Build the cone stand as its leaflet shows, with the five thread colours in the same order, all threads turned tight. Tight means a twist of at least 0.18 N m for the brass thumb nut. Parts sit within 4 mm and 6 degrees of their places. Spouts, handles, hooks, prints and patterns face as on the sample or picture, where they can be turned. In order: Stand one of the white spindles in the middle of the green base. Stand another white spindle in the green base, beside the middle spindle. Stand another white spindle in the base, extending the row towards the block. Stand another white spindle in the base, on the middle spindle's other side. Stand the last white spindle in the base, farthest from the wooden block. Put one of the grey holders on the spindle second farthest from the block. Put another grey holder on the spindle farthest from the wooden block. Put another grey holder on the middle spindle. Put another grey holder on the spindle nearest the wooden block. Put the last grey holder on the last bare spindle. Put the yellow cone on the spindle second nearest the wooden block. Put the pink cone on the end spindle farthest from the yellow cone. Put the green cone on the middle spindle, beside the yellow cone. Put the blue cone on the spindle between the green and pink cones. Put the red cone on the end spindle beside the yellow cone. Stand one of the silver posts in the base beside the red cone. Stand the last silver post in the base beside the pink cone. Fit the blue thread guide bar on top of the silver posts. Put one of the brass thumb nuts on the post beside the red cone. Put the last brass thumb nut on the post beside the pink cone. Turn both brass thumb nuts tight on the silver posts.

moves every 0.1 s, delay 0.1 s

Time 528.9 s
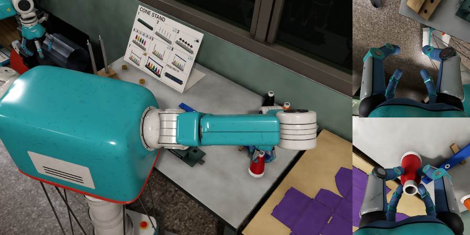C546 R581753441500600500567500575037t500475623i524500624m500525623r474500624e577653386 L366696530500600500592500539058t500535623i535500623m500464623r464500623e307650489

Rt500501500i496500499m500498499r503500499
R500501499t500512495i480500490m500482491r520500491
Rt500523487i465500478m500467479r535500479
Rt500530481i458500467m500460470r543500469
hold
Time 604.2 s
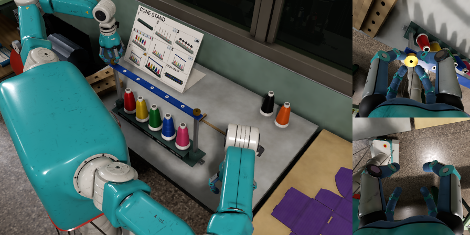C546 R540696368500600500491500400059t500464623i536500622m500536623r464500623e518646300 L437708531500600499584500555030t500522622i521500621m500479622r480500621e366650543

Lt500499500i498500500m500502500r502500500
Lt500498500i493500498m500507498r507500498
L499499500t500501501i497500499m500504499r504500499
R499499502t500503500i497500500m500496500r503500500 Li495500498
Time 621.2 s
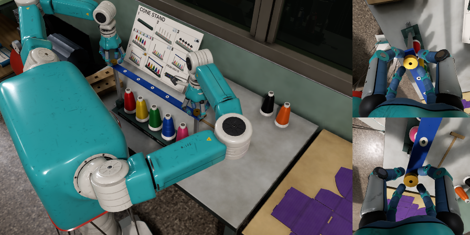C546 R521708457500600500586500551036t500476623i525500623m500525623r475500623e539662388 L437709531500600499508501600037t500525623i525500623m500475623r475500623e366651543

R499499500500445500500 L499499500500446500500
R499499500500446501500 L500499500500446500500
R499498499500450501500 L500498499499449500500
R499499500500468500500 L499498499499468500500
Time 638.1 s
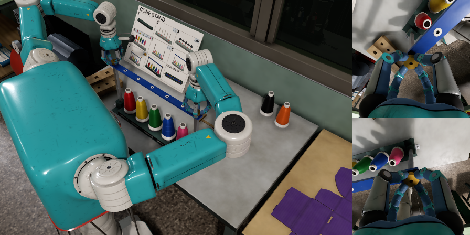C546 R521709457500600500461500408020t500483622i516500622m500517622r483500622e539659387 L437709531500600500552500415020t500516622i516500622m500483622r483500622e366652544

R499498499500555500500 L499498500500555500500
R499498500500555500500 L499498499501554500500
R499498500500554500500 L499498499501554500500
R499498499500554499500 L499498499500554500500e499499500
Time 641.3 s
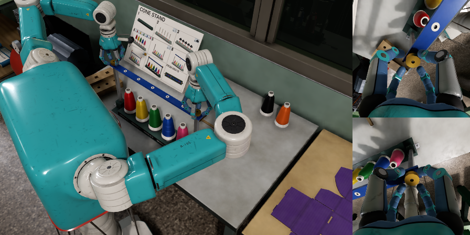C546 R521709457500600500487500401036t500476623i524500623m500525623r475500623e539660388 L437709531500600500573500432037t500525623i525500623m500475623r476500623e366652544

R499498500500446500500 L499499499499446500500
R499498500500446501500 L499498500500446500500e499495499
R499499499500446501500 L499498499500446500500
R500499499500446500500 L500498499500446500500
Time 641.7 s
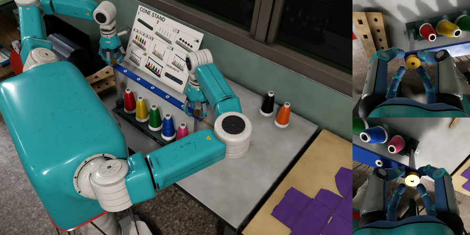C546 R521708457500600500564500423036t500476623i524500623m500525623r475500623e539661388 L437709531500600499600500506037t500525623i525500623m500475623r476500623e366651543

R499499499500446500500 L499499500500445500500
R499499500500446501500 L499499500500446499500
R499499500500445501500 L499499499499446499500
R500498499500445501500 L500499499499446500500
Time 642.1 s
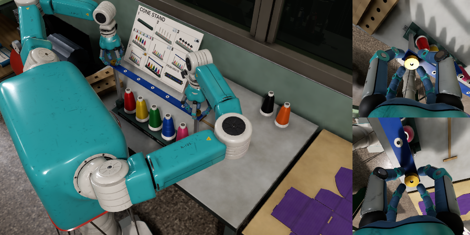C546 R521709457500600500600500494036t500476623i524500623m500525623r475500623e539662388 L437709531501600499564500577037t500525623i525500623m500475623r476500623e365651543

R499498499500446500500 L500499500499446500500
R499498500501446500500 L499499500500446500500
R499499500500446501500 L499498499500446500500
R500499499500446501500 L499498499499446500500
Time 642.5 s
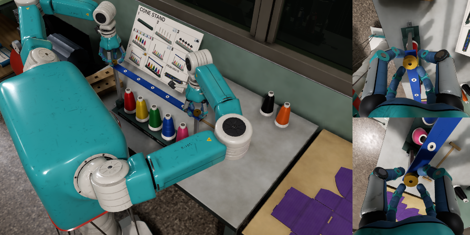C546 R521708457500600500573500569036t500476623i524500623m500525623r475500623e539662388 L437709531501600500487500599037t500525623i525500623m500475623r476500623e366651543

R500499500500446500500 L499499500499446500500
R500498500500450500500 L499499500499449500500
R499498499500468500500 L499499499500468500500
R499499499 L500499499500489500500
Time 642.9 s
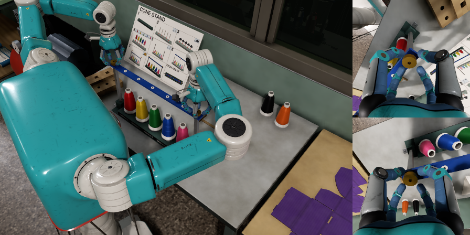C546 R521708457500600500514500599036t500476623i524500623m500525623r475500623e539663388 L437709531500600500428501569037t500525623i525500623m500475623r476500623e365651543

hold
hold
L499498500
hold
Rt500504500i495500500m500495500r505500500 Lt500495500i495500500m500507500r504500500
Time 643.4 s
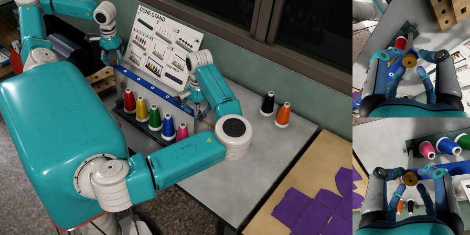C546 R521708457500600500512500599036t500476623i524500623m500525623r475500623e539663388 L437709531500600499427501568037t500525623i525500623m500475623r476500623e366651543

R499498500500502500500 L499499499500502500500m500509500
R499498500500514500500t500504500i495500500m500495500r505500500 L499499499500514500500t500495500i495500500m500504500r504500500e500496499
R499499499500535500500t500504500i494500500m500495500r505500500 L499499499500535500500t500495500i495500500m500499500r504500500
R499499499500549500500t500504500m500495500r505500500 L499499500501549500500t500496500i495500500r504500500
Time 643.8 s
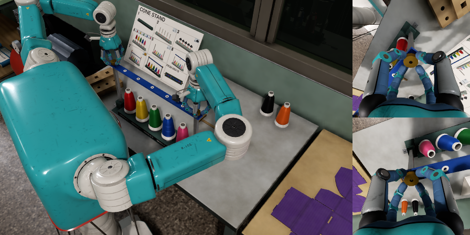C546 R521708457500600500537500593026t500480623i519500623m500520623r481500623e539663388 L437709531500600499447501585026t500519623i520500623m500480623r480500623e366650543

R499499500500553499500i498500500m500498500r501500500 L499499500501553500500r504500500
R500499500500554499500t500507496i487500493m500488494r514500493 L499499499501554500500t500496498i493500497m500508497r506500497
R499499500500555500500t500515491i476500485m500477486r525500485 L499499499501555500500t500488493i481500489m500522490r518500490
R499499499500554500500t500518489i472500481m500473482r529500481 L499499500500554500500t500481488i471500480m500531482r528500482
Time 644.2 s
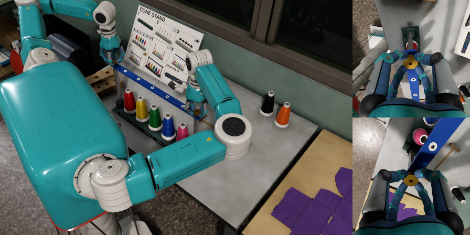C546 R521709457500600500593500537021t500483622i517500623m500517622r482500623e539662388 L437709531500600500525500597022t500515622i517500623m500480623r482500622e366651543

R499498499500554499500t500516491i475500484m500476485r526500484 L499498500500554500500t500481488i471500480m500530481r528500481
R499498499500554499500t500513493i479500488m500479488r522500487 L499498500501554500500t500481488i471500480m500530480r529500480
R499498499500554499500 L499498499501554500500
R499498499500555499500r523500487 L499498499501554500500m500530480r529500481
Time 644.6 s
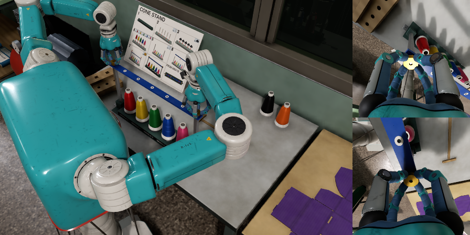C546 R521709457500600500591500458020t500483622i516500622m500517622r483500623e539661388 L437710531500600499587500549020t500515622i516500622m500481622r483500622e366652544

R499498500500555499500 L499498499501554499500e499497499
R499498500500554500500 L499498500500555500500
R499498499501554500500 L499498500500555500500
R499498499500554499500 L499498500501554500500
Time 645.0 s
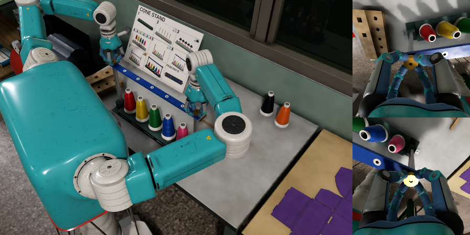C546 R521709457499600500531500405020t500483622i516500622m500517622r483500623e539660387 L437710531500600499595500469020t500515622i516500622m500481622r483500622e366651544

R499498499500554499500 L499498499501554499500
R499498500500555499500 L499498499501554500500
R500498499500555499500 L499498500501554500500
R499498499500554500500 L499498500500555500500
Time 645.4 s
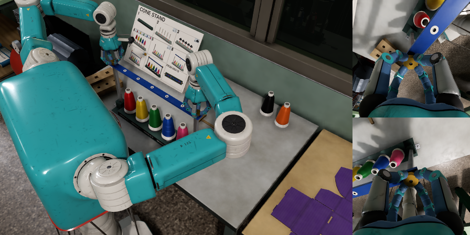C546 R521709457500600500452500412020t500483622i516500622m500517622r483500623e539659387 L437710531500600500543500410020t500515622i516500622m500481622r483500622e366652544

R499498499500554500500 L498498500500555500500
R499498500500554499500 L498498500501554500500e499497499
R499498500500555499500 L498498500501554500500
R499498500500555500500 L499498500501554500500
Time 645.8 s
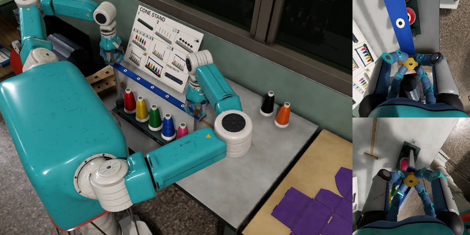C546 R521709457500600500403501475020t500483622i516500622m500517622r483500623e539658387 L437710531500600499464499407020t500515622i516500622m500481622r483500622e366652544

R498498500500554500500 L499498501501555500500
R498498500500546500500 L498498501500547500500
R498498500500532500500t500516491i476500485m500477486r526500484 L498498500500532500500
R498498500500522500500t500518489i473500482m500474483r528500481 L499498500501522500500
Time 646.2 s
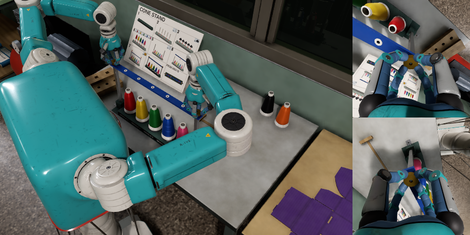C546 R521709457500600500408500540020t500483622i516500622m500517622r483500623e538657387 L437710531500600499414500448020t500515622i517500622m500481622r483500622e366653544

R499498500500496500500t500519489i472500481m500473482r530500480 L499499500500496500500
hold
hold
hold
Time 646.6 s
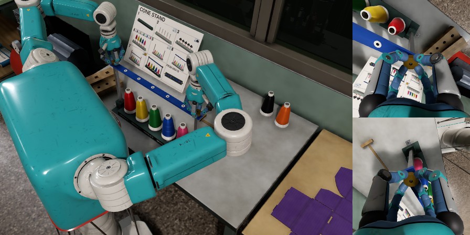C546 R522709457500600500407500537020t500483622i516500622m500516622r483500622e538657387 L437710530500600499416499446020t500515622i516500622m500481622r483500622e366653544

hold
R498498500500501500500t500519488i471500480m499472481r531500479
R498498500500505500500
R498498500500521500500
R498498500500535500500
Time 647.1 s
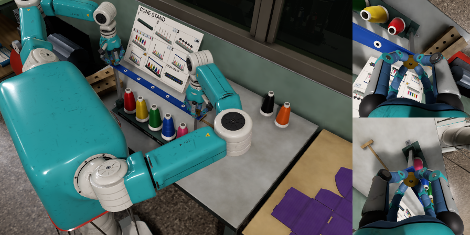C546 R522709457500600500410500544020t500483622i516500622m500516622r483500622e538657387 L437710530500600499416499446020t500515622i516500622m500481622r483500622e366653544

R498498500500526500500
R498498500500510500500
hold
hold
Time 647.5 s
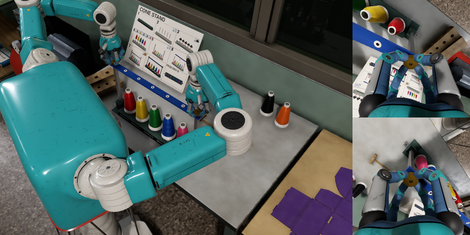C546 R521709457500600500427500568020t500483622i516500622m500516622r483500622e538656387 L437710530500600499416499446020t500515622i516500622m500481622r483500622e366653544

R499498499500500500500t500510495i484500492m500484492r517500491
R499498499500495500500t500499500i499500500m500499500r501500500
R498498500500478500500t500499500i501500500m500501500r499500500
R498499500500461500500t500498500i503500500m500502500r498500500
R499499500500453500500t500497499i504500499m500503499r498500499
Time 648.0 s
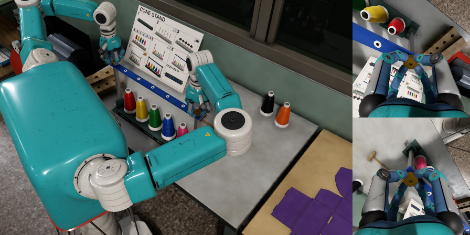C546 R521709457500600500413500550024t500481622i518500623m500518623r480500623e538657387 L437710530500600499416499446020t500515622i516500622m500481622r483500622e366653544

R499499500500452500500m500504500r498500500
R499499500500452500500t500498500m500503500r498500499
R499499499500451500500t500499500 L499499500500500500500
R499499499500451500500i503500501m500502500r498500500
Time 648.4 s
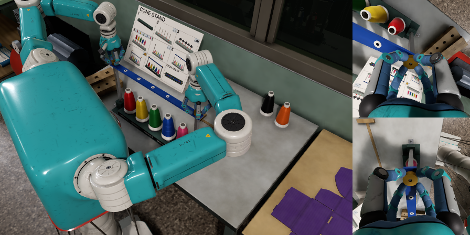C546 R521709457500600500402500480031t500478622i521500622m500521622r478500623e539658387 L437710530500600499416499446020t500515622i516500622m500481622r483500622e366653544

R500499500500451500500t500499501i503500501m500502501 Li471501480m500531479r528501481
R499498500500451500500r498500501
R499498500500451500500t500499501m500502500
R499499500500451500500i501500500m500501500
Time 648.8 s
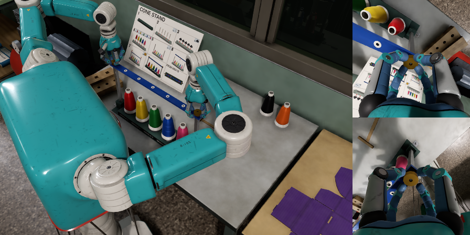C546 R521709457500600501442501419034t500476623i523500623m500523623r476500623e539659387 L437710530500600499416499446020t500515622i516500622m500481622r483500622e366653544

R500499500500452500500t500499500i501500500m500501500
R500498500500452500500
R499498499500451500500
R499499499500451500500
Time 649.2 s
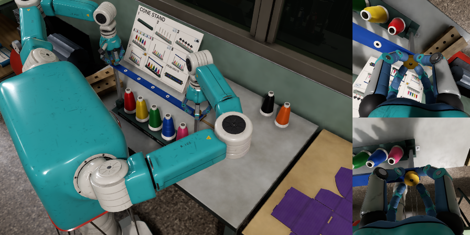C546 R521709457500600501511501401035t500475623i524500623m500524623r476500623e539660387 L437710530500600499416499446020t500515622i516500622m500481622r483500622e366653544

R499499500500455500500
R499499500499472500500
R499499500499490500500
R499498500500498500500
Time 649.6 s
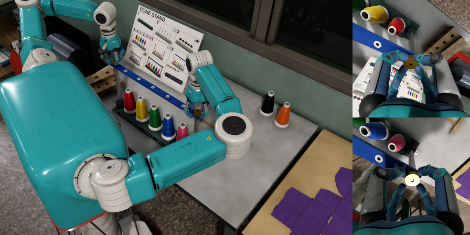C546 R521709457500600500559500420036t500475623i524500623m500524623r476500623e539661388 L437710530500600499416499446020t500515622i516500622m500481622r483500622e366653544

hold
Rt500503500i496500500m500496500r505500500
R500498500500502500500t500504500
R500497500500506500500t500504500i496500500m500495500r506500499
